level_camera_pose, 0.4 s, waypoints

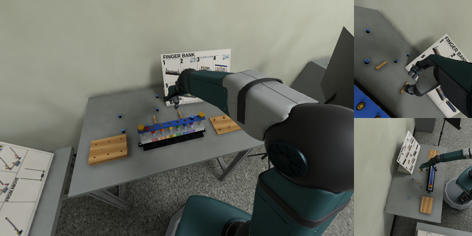R -13 479 489, 1 100 -1, -36 1 93, 28, tips 15 25 124, 24 68 126, 6 68 125. Base. Head 22 50. Camera 1428, 0 77 64, 100 0 0
R497620372501600499464501593028t500500500i500500500m500500500 B500500500 E500500

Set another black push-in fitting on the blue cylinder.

R470642396500600500455500589028
